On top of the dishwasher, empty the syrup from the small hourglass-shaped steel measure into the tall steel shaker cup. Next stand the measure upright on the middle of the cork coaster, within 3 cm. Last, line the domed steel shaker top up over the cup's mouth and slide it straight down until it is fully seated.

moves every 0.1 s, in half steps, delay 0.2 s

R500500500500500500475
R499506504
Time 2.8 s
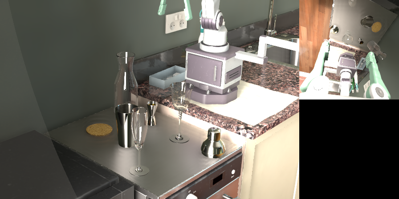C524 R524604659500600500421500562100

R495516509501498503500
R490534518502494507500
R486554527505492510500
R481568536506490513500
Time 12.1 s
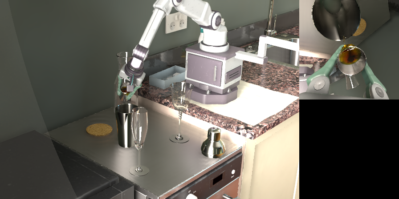C524 R479685676471585544409461515020

R492496499533486509500
R492494499533486509500
R492492497533484509500
R491490495532484511500
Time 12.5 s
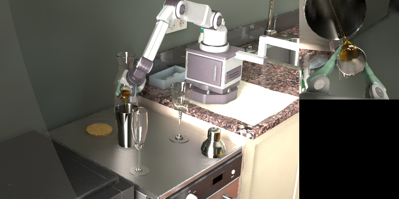C524 R477685676460569560411454494020

R492488493531486513500
R493488495531486513500
R494486494531484513500
R494486492531484515500
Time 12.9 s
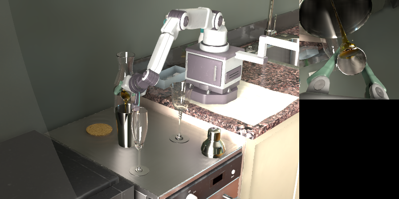C524 R475682675447549569418450472020

R495486490531486515500
R497484490530486517500
R498484489530484517500
R498486487529484519500
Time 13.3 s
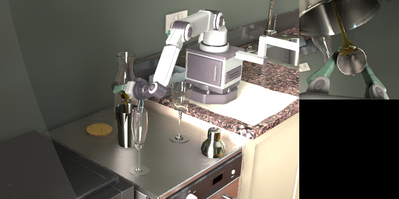C524 R474679673435525572428450452020

R500486489528486518500
R501490492521490514500
R500492494514492509500
R501496496507496505500
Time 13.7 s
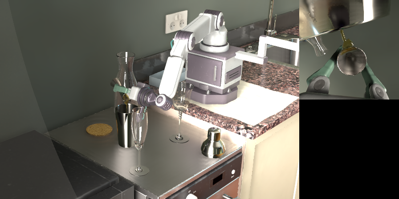C524 R474676671426503567440453436020

hold
hold
hold
hold
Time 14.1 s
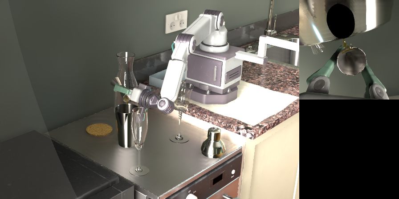C524 R474676670425499566442454433020

hold
hold
hold
hold
